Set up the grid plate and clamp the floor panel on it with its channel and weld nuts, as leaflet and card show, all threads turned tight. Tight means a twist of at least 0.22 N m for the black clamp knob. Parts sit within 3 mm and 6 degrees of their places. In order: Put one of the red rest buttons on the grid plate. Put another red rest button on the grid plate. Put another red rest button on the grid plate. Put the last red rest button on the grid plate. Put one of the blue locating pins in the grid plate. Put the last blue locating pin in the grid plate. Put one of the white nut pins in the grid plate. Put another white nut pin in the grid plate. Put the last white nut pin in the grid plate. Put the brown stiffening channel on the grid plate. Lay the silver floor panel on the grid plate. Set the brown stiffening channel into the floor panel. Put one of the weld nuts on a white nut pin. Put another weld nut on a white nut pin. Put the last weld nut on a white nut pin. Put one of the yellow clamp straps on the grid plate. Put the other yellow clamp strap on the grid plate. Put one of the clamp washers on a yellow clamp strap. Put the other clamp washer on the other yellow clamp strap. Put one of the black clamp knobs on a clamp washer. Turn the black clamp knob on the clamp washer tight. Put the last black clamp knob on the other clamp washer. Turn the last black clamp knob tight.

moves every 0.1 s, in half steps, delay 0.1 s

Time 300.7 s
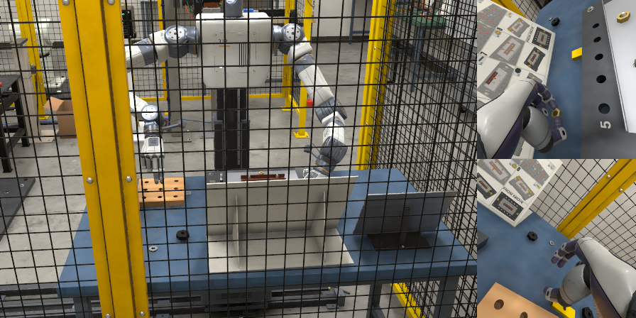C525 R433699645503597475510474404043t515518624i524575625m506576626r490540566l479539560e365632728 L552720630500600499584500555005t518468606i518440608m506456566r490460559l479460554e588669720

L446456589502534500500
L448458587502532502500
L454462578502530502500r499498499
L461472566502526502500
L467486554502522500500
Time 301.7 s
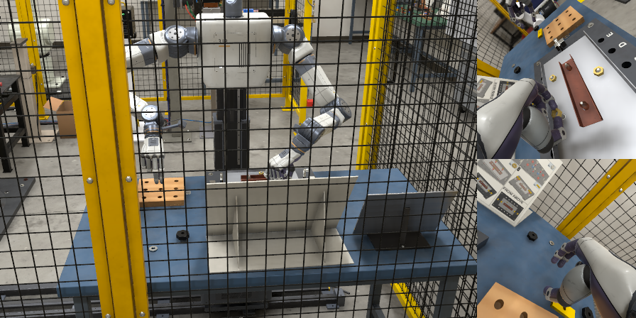C525 R433699645503597475510474404043t515518624i524575625m506576626r490540566l479539560e365632728 L535712659500600500598500520005t518468606i518440608m506456565r490457557l478459552e595673733

hold
hold
L500500500500502500500
hold
L500502500500504502500
L500504500500504502500
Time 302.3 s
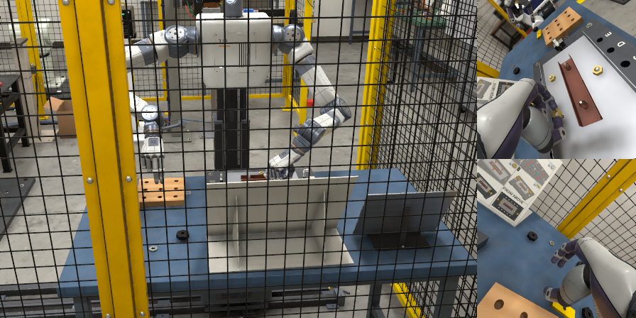C525 R433699645503597475510474404043t515518624i524575625m506576626r490540566l479539560e365632728 L535712659499600500598501518005t518468606i518440608m506456565r490457557l478459552e595673732

L500508500500504500500
L500512500500502500500
L500518500
L500520500
L500514500
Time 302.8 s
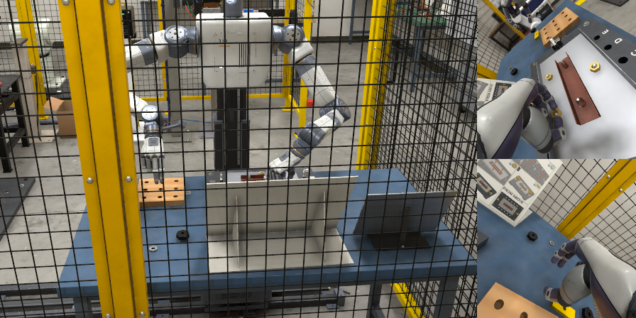C525 R433699645503597475510474404043t515518624i524575625m506576626r490540566l479539560e365632728 L535716659499600500599501516005t518468606i518440608m506456565r490457557l478459552e594674733

hold
hold
Lt500499500i500503499
Lt499500500i500501500
Lt500502500i500498500
Lt500505501i500495500
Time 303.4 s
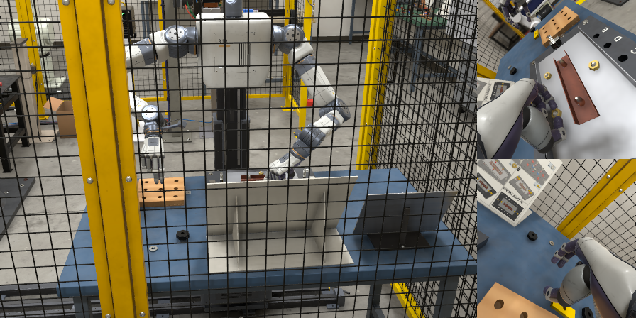C525 R433699645503597474510474404043t515518624i524575625m506576626r490540566l479539560e365632728 L535716659499600500599501516006t518468607i518440608m506456565r490457557l478459552e594674733

Lt500507501i499493500m500501502r500500502l500500502
Lt500507501i499493500m500501505r500502503
Lt499506500i499494500m500500506r500501503l500502505
Lm500500506l500501503
L500494500m500500505r501502504l500500503
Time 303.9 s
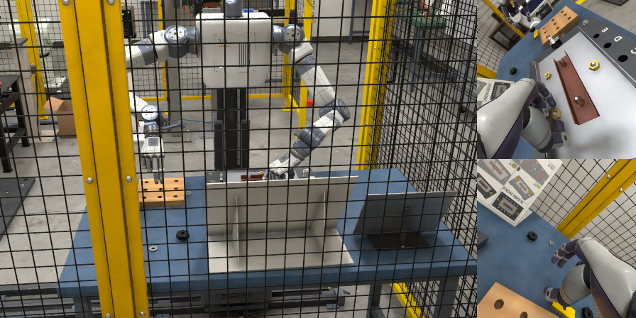C525 R433699645503597475510474404043t515518624i524575625m506576626r490540566l479539560e365632728 L535716659499600500599501516017t517476606i517431607m506456570r490459560l478460555e594674733

L500478500t500499500i500501500r500501506l501501503
L500452498t500496499i500504499m500500499r500501503l501501501
L500426498t500495499m500500497r500499498l501500498
L500424500t500499500i500501500m500500501r500500501l500500501
L500440500t500498500i500502500m500500501r500499500l500500501
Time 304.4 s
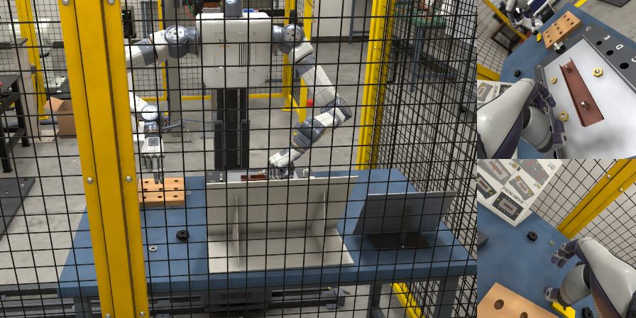C525 R433699645503597475510474404043t515518624i524575625m506576626r490540566l479539560e365632728 L535708659499600500599501516014t517474606i517433607m506456572r490460564l479461557e596672731

L500466500t500502501i500500501m500500502r500500503l500500503
L500484500t500501501i500499501m500500501
hold
hold
hold
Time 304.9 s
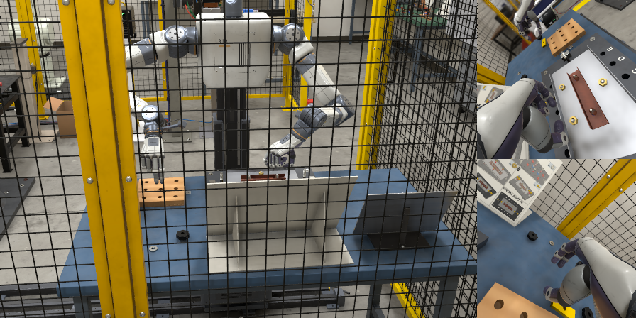C525 R433699645503597475510474404043t515518624i524575625m506576626r490540566l479539560e365632728 L535699659499600500599501517014t517474607i517432608m506457574r490460566l478461560e597669729

B500497495
B500488481
B500476462
B500466447
B502462442
B503464446
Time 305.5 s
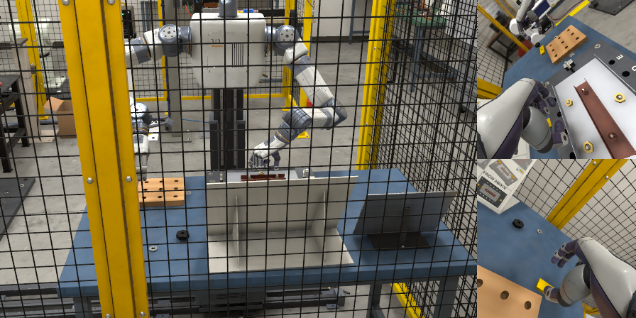C525 R408699652500597474500474403043t515518624i524575625m506576626r490540566l479539560e346632745 L511699655499600500600501505015t517474607i517432608m506457574r490460566l478461560e577670715

B503473459
B502488480
hold
hold
hold
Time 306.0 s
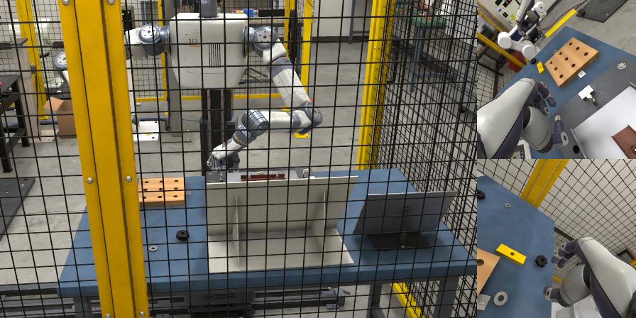C525 R386699660498597474490474404043t515518624i524575625m506576626r490540566l479539560e337632755 L489699652499600500600501495015t517474607i517432608m506457574r490460566l478461560e565669707

hold
hold
hold
hold
hold
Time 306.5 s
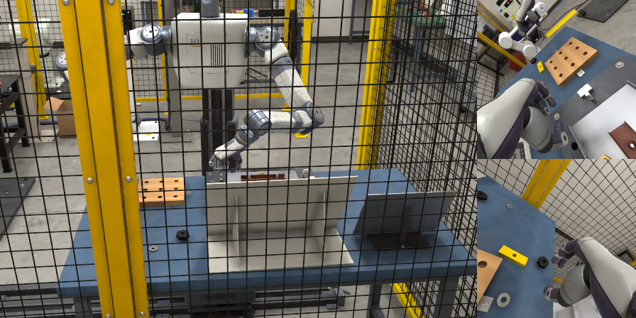C525 R386699660498597474490474404043t515518624i524575625m506576626r490540566l479539560e337632754 L489699652499600500600501496015t517474607i517432608m506457574r490460566l478461560e565669708

hold
hold
Li500499501
Lt501504506i499493508m499500508
Lt502516515i500480517m499494527
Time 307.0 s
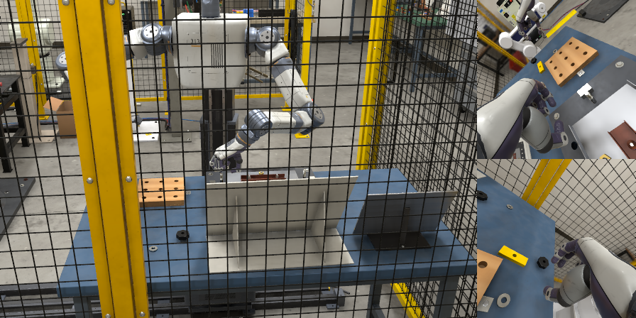C525 R386699660498597474490474404043t515518624i524575625m506576626r490540566l479539560e337632754 L489699652499600500600501496015t517474607i517432609m506457574r490460566l478461560e565669708

Lt500528517i504469515m499468546
Lt496531510i504470506m501446541
Lt499524502i504486501m503443525
Lt498512498i502497500m500465506
Li502502501m500484500
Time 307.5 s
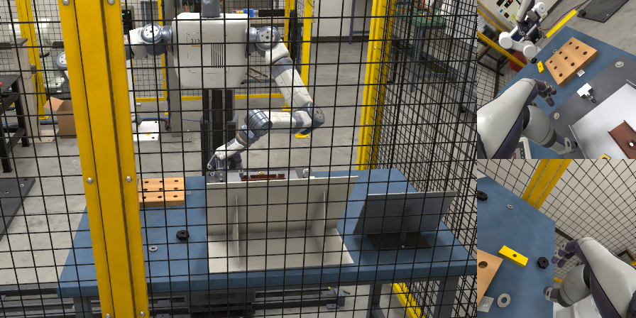C525 R387699660498597474490474404043t515518624i524575625m506576626r490540566l479539560e337632754 L489699652499600500600501496096t516510624i522395624m507403626r490460566l478461560e565669708

Li501500500
L504502496t499490502i501512501m500510500
L515510485500496500500t500483502i501514501m500511500
L530520468500492500500t500484501i501513500m500511500
L552534449500486500500t500489500i500510500m500511500
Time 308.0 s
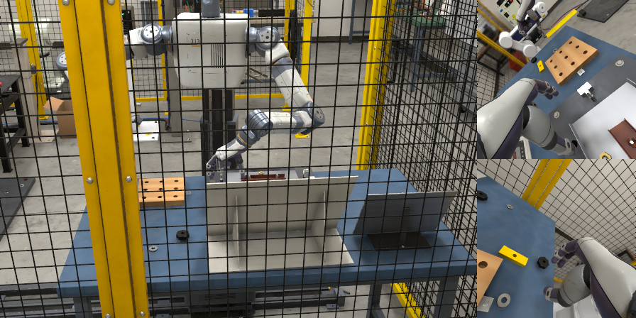C525 R387699660498597474490474404043t515518624i524575625m506576626r490540566l479539560e337632754 L491700650499600500600501497079t515500625i524408626m507405626r490460566l478461560e565669708

L565544435500484498500t500491500i500511500m500512500
L571550430500482498500t500488500i500512500m500512500
L563546435500484498500t500489500i500511500m500512500
L550538449498486500500t500491500i500505500m500512500
L534532464498492500500t500498500i500505500m500506500
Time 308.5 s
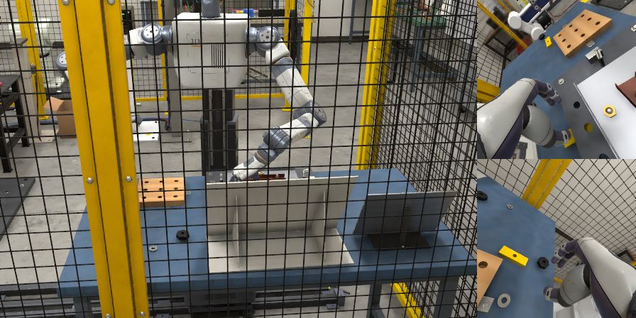C525 R387699660498597474490474404043t515518624i524575625m506576626r490540566l479539560e337632754 L507711634500600501599500511045t515484625i524424626m506422626r490460566l478461560e566668706

L521534481498496498500t500498500m500504500
L509530490500498498500t500501500i500501500
L504518498500498500500t500495499i500503499m500504499r500500499l501500499
Lt500498500i500501500m500501500r499500500l501500500
Lt500494499i500503500m500503499r500500499l500500499
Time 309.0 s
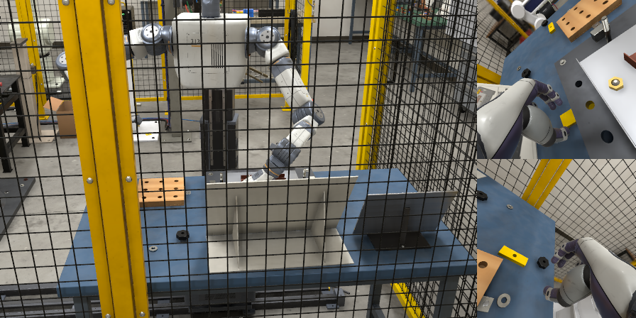C525 R387699660498597474490474404043t515518624i524575625m506576626r490540566l479539560e337632754 L511718630500600500599500515036t515480624i524429625m506429625r490460566l479461559e565668706

Lt500499500i500499500m500499500r500500501l500500501
L500508500
L500522500
L500534502
L500536502
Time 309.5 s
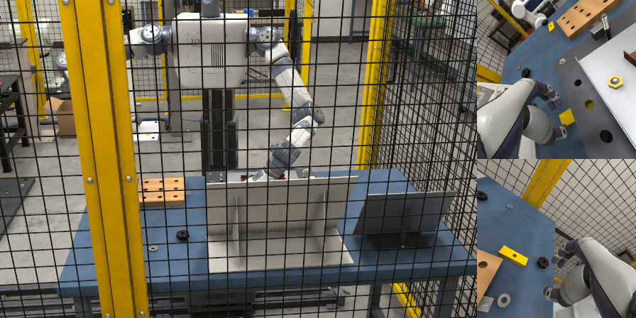C525 R387699660498597474490474404043t515518624i524575625m506576626r490540566l479539560e337632754 L511721630500600500599500515034t515478624i524428625m506429625r490460566l479461560e564669706

L500528500
L500516500
hold
hold
hold
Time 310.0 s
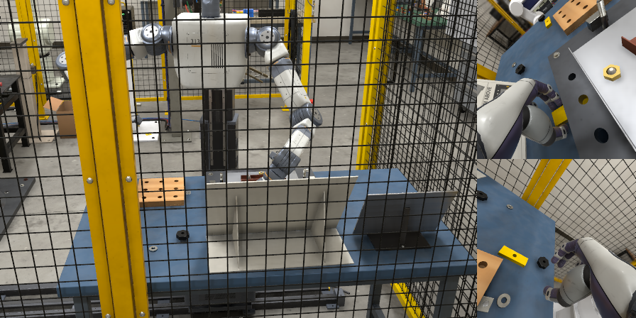C525 R387699660498597474490474404043t515518624i524575625m506576626r490540566l479539560e337632754 L511725630500600500599500515034t515478624i524428625m506428625r490460566l479461560e563670706

Lt500495500i500504500m500505500
hold
Li500504500m500505500
Lt500499500i500504500m500505500
Lt500501500i500504500m499500500
Li500504500
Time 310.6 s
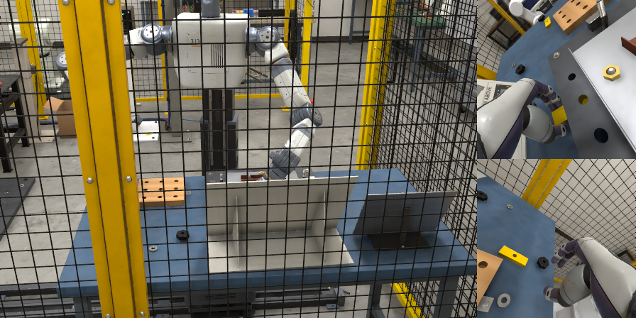C525 R387699660498597474490474404043t515518624i524575625m506576626r490540566l479539560e337632754 L511725630500600500599500515026t515475625i524434625m506434626r490460566l479461560e563670706

Lt500496499i500501500m500502499
Lt501481495i499507498m500509497r500500498l500500498
L500500500t503469489i498513495m500515494r500500497
Lt504464485i497517493m499518492l501500497
L500500494r500500497
L501498482i498517494r500500497l501499497
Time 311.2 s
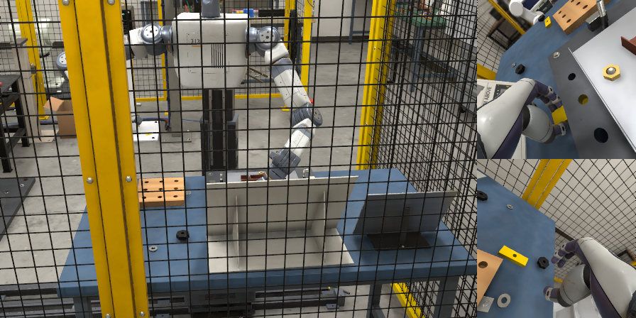C525 R387699660498597474490474404043t515518624i524575625m506576626r490540566l479539560e337632754 L511725630500600500599500515022t515472624i523435625m506435625r490460564l479461558e562670706

L500498470t504466486
L502498460r500500497l500500498
L502500456r500500497l500500498
L504498456
L502496462r500499497l500499498
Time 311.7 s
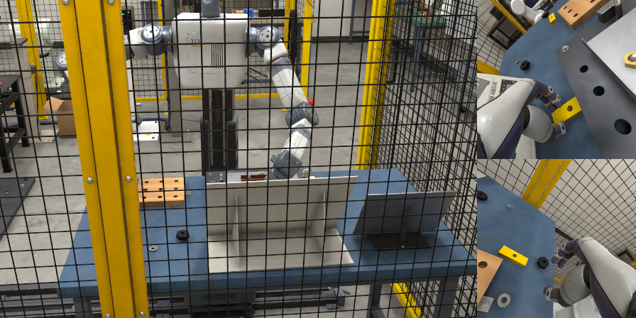C525 R387699660498597474490474404043t515518624i524575625m506576626r490540566l479539560e337632754 L512725623500600500599500515022t515472624i524435625m505435625r490460560l479460554e557667700

L503492474
L501482486
L502464496r500499499l500499498
L500450500
L500450502
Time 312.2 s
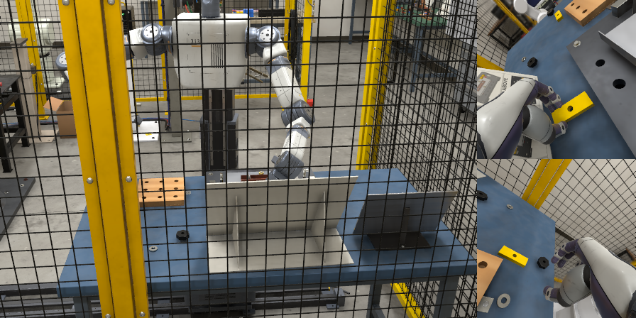C525 R387699659498597474490474404043t515518624i524575625m506576626r490540566l479539560e337632754 L512720617500600500599500515022t515472624i524435625m505435625r490459557l478458552e555663695

L500460500r499499499
L500480500
hold
hold
L500480500
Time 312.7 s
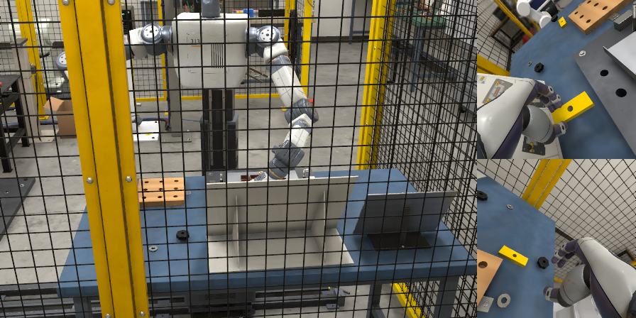C525 R387699659498597474490474404043t515518624i524575625m506576626r490540566l479539560e337632754 L512714617500600500599500515022t515472624i524435625m505435625r490458556l478458551e557662695

L502462502500498500500
L510450509500492500500
L517454521502486500500
L525466529500480500500
L530480533500476500500
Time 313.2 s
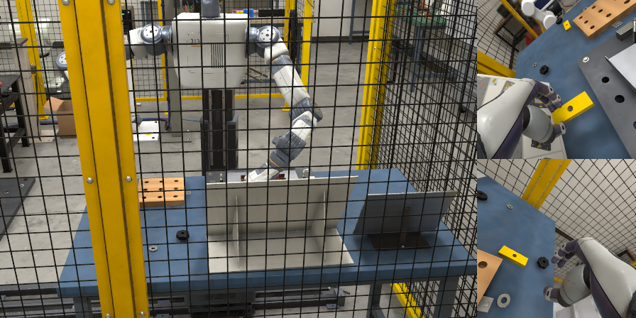C525 R387699659498597474490474404043t515518624i524575625m506576626r490540566l479539560e337632754 L514706619500600500598500520022t515472624i524435625m505435625r490458556l478458551e562662697

L538490540500470500500
L544492546502466500500
L547494552502462500500
L549494554500460502500
L549494554500462500500t503466485r500499500
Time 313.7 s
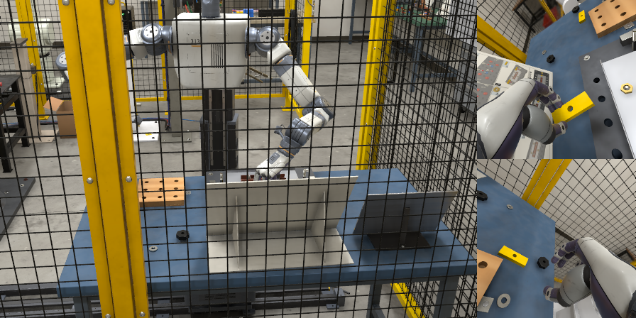C525 R387699659498597474490474404043t515518624i524575625m506576626r490540566l479539560e337632754 L525702631500600500587500549022t515472624i524435625m505435625r490458556l478458551e580665717

L549494552500462500500
L547494552500460500500
L549494554502460500500
L549494554502462500500
L549494552500462500500
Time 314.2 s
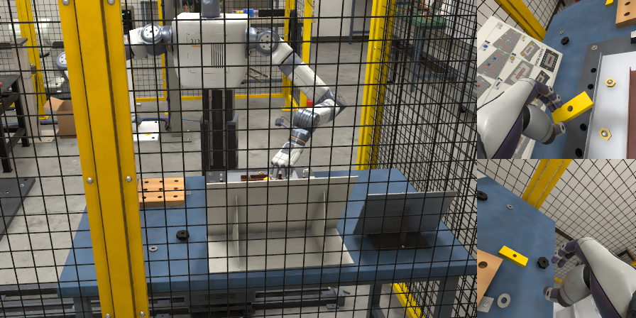C525 R387699660498597474490474404043t515518624i524575625m506576626r490540566l479539560e337632754 L538701644500600500565500576022t515472624i524435625m505435625r490457556l478458551e592662736

L547494552500462500500
L549494554502460500500
L549494552502460500500
L549494552500462500500
L549494554500462500500
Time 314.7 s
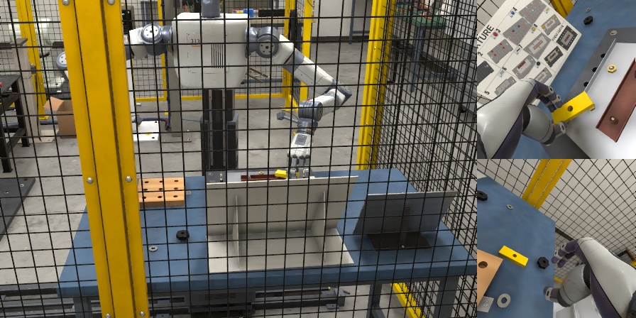C525 R387699660498597474490474404043t515518624i524575625m506576626r490540566l479539560e337632754 L549700657500600500538500593022t515472624i524435625m505435625r490457556l478458551e598659751

L547494554500462500500
L547494552502462500500
L545494550502462500500
L536496540502470500500t502467486
L525502529500478500500
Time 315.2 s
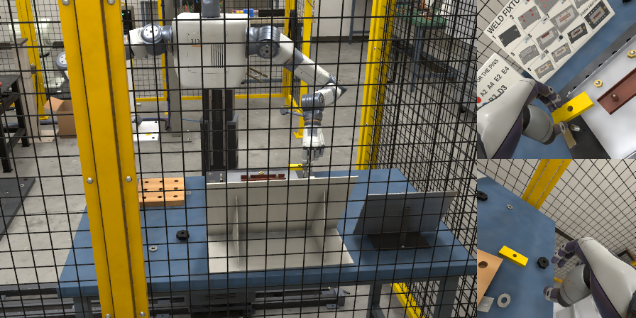C525 R387699660498597474490474404043t515518624i524575625m506576626r490540566l479539560e337632754 L562698671500600500501500600022t515472624i524435625m505435625r490457556l478458551e595660772

L517512517502486500500
L510518509502492500500
L504514504
hold
hold
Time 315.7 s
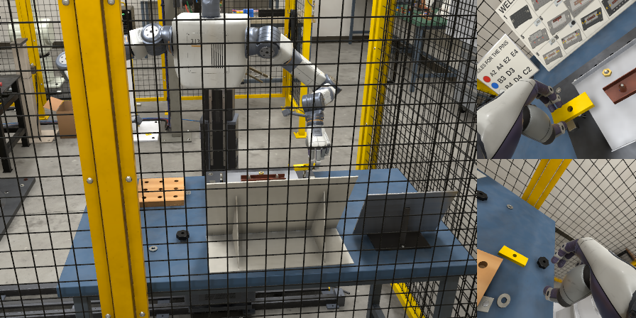C525 R387699660498597474490474404043t515518624i524575625m506576626r490540566l479539560e337632754 L566701675500600500492500600022t514472624i524435625m505435625r490457556l478458551e593662776

hold
L500500500498500504500
L500502500499500510500
L502504502501500510500
L502506500500500506500
L500512500
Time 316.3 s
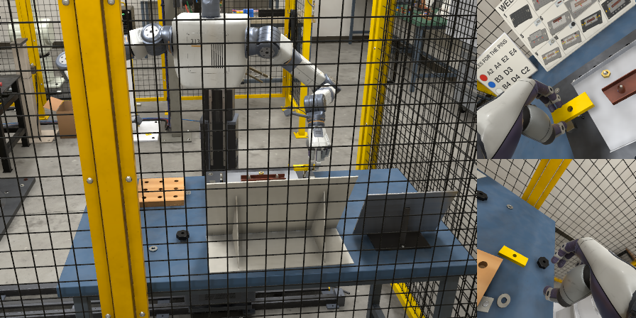C525 R387699660498597474490474404043t515518624i524575625m506576626r490540566l479539560e337632754 L566702675495600500492499600022t514472624i524435625m505435625r490457556l478458551e592662777

L498518500
L498526500
L500534500
L500536502
L500530500
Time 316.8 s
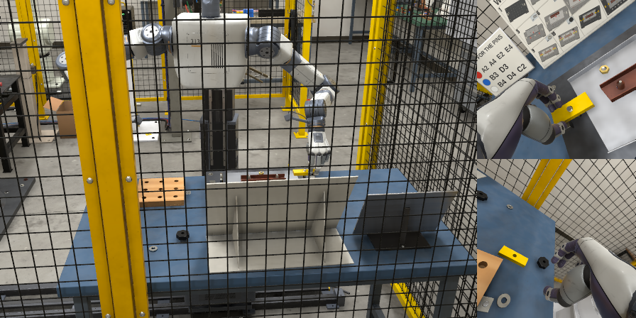C525 R387699660498597474490474404043t515518624i524575625m506576626r490540566l479539560e337632754 L566709675494600500492499600022t514472624i524435625m505435625r490457556l478458551e590664778

L500518500
L500506500
hold
L500502500500500502500
hold
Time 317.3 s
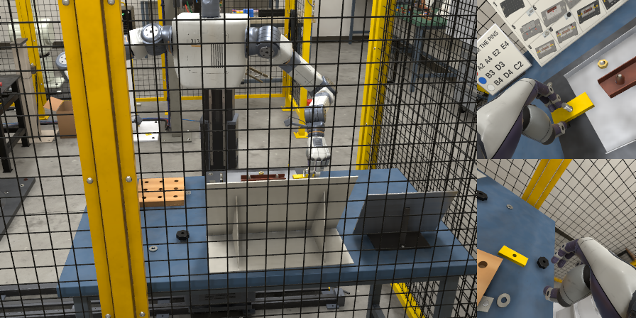C525 R387699660498597474490474404043t515518624i524575625m506576626r490540566l479539560e337632754 L566712675494600500492500600022t514472624i524435625m505435625r490457556l478458551e589665779

hold
hold
Rt500497501i499505501m500495498
Rt500488502i497515502m499482487 Lt504466486m500518492
Rt500478500i495524500m499470468
Rt500475498i493524497m500475458
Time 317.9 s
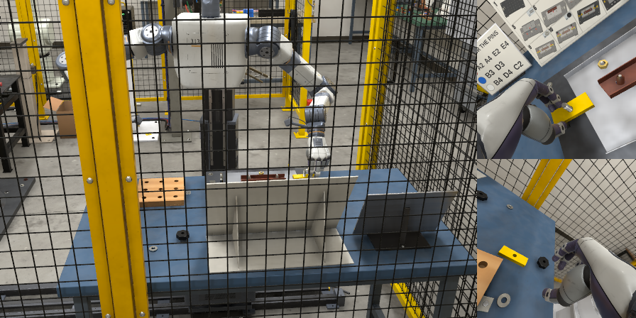C525 R387699660498597474490474404052t515507626i521590627m505557612r490540566l479539560e337632754 L566712675494600500492500600022t514472624i524435625m506435625r490457556l478458551e589665779

Rt500481497i494516496m501487464
hold
Rm501499492
hold
hold
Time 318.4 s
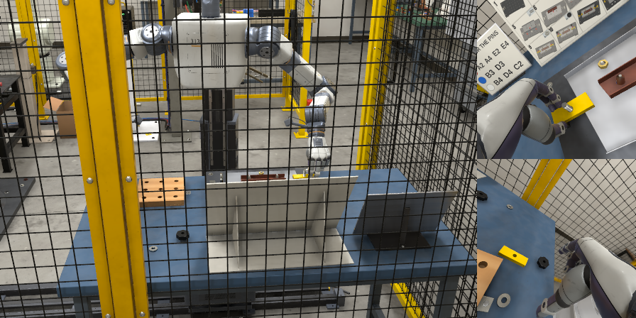C525 R387699660498597474490474404072t515488623i515606623m507543575r490540566l479539560e337632754 L566712675494600500492500600022t515472624i524435625m506435625r490457556l478458551e589665779

Rm500500499
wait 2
R506508492502500500500t500514501i500484501 Lt502479493i498510497m499511496
R513516481506498500500t500516501i500482498 L500500500t500496499i500502499m500502499
R526532465512496499500t500514499i500484495 L500490500t500502500i500498500m500498500
R536546452518494499500t500509493i501486483 L500476500t500504500i500496500m500496500
R543558444520494499500t501511486i501489486 L500456500t500506500i500494500m500494500r500501501l500501501
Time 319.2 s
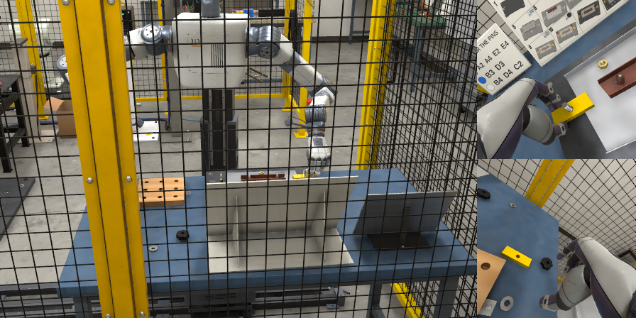C525 R390704655499598480492480402046t515504624i515586621m506544574r490540566l479539560e341637746 L566710675493600500492500600026t515474624i524433625m506433625r490457556l478458551e590664779

R543560442520494499500t501510485i501490490 L500442500r500500503
R543558442520494499500t501511488i500497497 L500448500t500503500i500498500r500501504l501502505
R539552446518494499500t500505494i500497499 L500464500r500503505l501501504
R530540460514496499500 L500484500t500499500r500502506l501501506
R517524477508498500500t500502499e524504465
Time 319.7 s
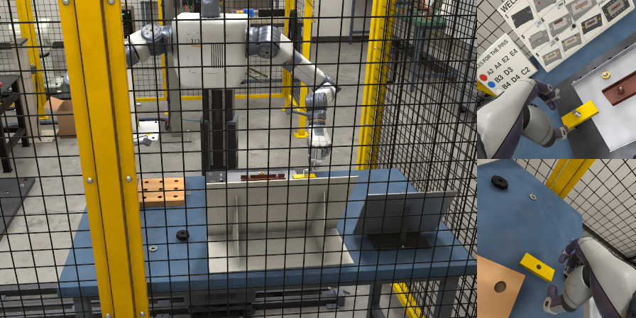C525 R400717642500600496497496400026t516518607i516575608m506544574r490540566l479539560e351643730 L566700675494600500492500600035t514479624i524429625m506428625r490459560l479460555e593661777

R508512492t501506499i501495498m500500498r500500498l500500498 Li500499500r500499503l500501504
Rt500502500i500498500m499500500r499500500l500500499 Lr500500502l500500502
R500500500t500506499i501493498m500500498r500501498l500500498 Ll500500501
Rt500499500i500502501m500500501r500500501l500500501
R500502500
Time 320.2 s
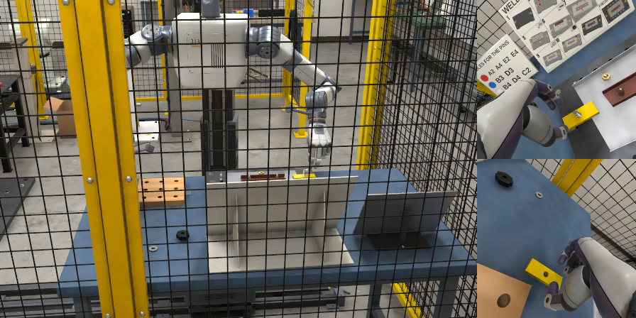C525 R402721639500600500498500400018t516523606i517569606m506544573r490540565l479539558e354644725 L566699675493600500492500600035t515478624i524428625m506428625r490460566l478461559e593661777

R500512500t500497501 L500500500
R500524502
R500536502
R500542500
R500538498
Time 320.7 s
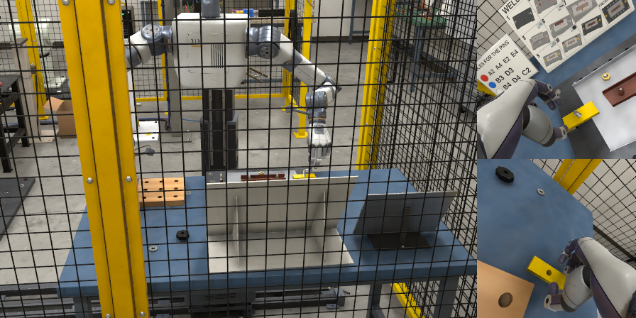C525 R402726639500600500498500400022t516521606i517573607m506544574r490540566l479539559e356647725 L566699675493600500492500600035t515478624i524428625m506428625r490460566l478461559e593661777

R500528500
hold
hold
R500504502i499501501
hold
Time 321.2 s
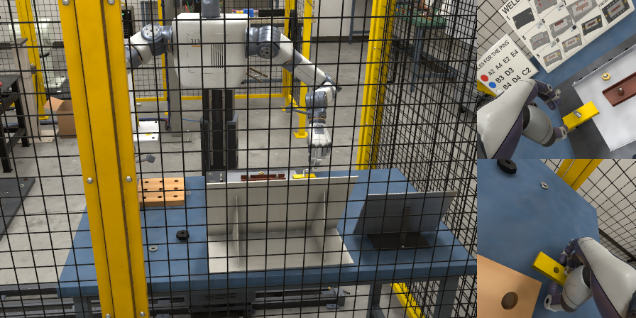C525 R402730639500600500498500400022t516521606i517573607m506544574r490540566l479539559e357649725 L566699675493600500492500600035t515478624i524428625m506428625r490460566l478461559e593661777

Rt501505500i500496501
hold
Ri500495500
Ri501495500
hold
Rt500502500i500496500
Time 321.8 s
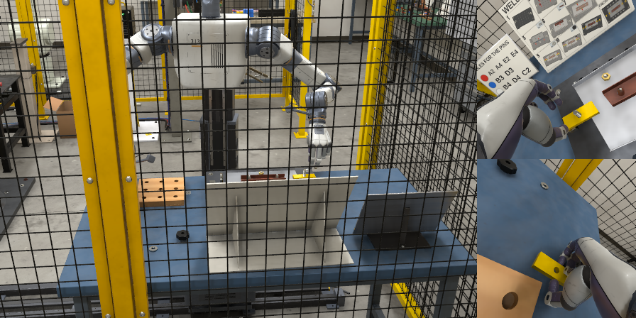C525 R402730639500600500498500400014t517526606i517566607m506544574r490540566l479539559e357649725 L566699675493600500492500600035t515478624i524428625m506428625r490460566l478461559e593661777

Rt500498500i500500501
Rt500502499i500497499m500500499r500500499l500500499
Rt501506498i501494498m500500497r500500497l500500497
Rt501509497i501492497l501500497
R500502500m500500497r500500497
R500494500t501509497i502490497m500500497r500500497l501501498
R500484500m500500497l500500498
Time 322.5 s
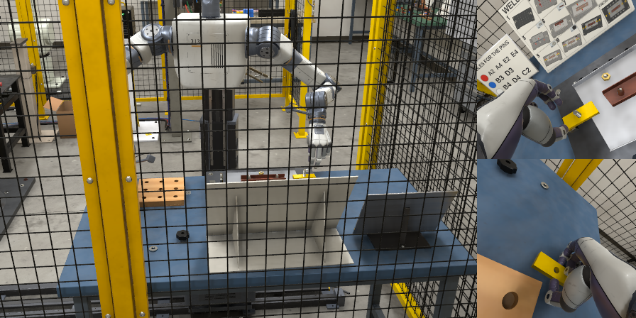C525 R402730639500600500498500400013t517527606i517566607m506544571r490540562l479539556e357649725 L566699675493600500492500600035t515478624i524428625m506428625r490460566l478461559e593661777

R504472500m500500497r500500497l500500498
R510462503m500500497r500500497l500500498
R524464509
R539472514500498500500m500500497r500501498l500501498e502492492
R563476521e509500488
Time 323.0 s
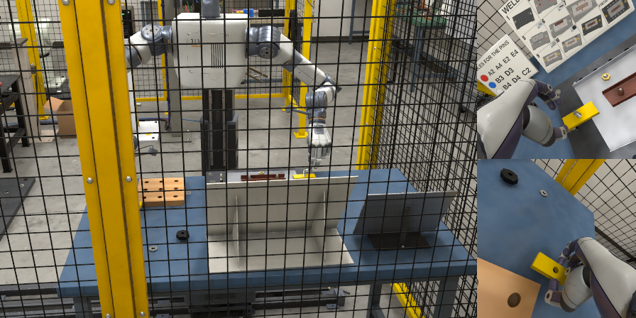C525 R407723641500600500498500400013t517527607i518565608m506544566r491540558l479540553e356647725 L566699675493600500492500600035t515478624i524428625m506428625r490460566l478461559e593661777

R582472528500496500500e517508483
R598470535i501490495m500501498r499501499l500501499e525514481
R602468537500496500500e531514476
R602468537500496500500e537516472
R600468537r500501499l500500499e540516468
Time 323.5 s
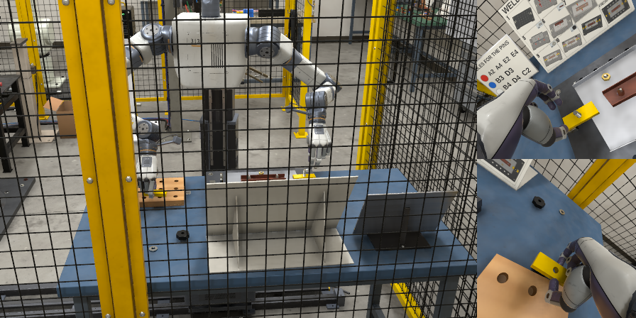C525 R431716650500600500501500400013t518527607i517565608m506545563r490541557l478542552e362650720 L566699675493600500492500600035t515478624i524428625m506428625r490460566l478461559e593661777

R600468535502496500500
R602466535
R602468537500496500500
R602468537500496500500e564514463
R600468537500496500500e570510460
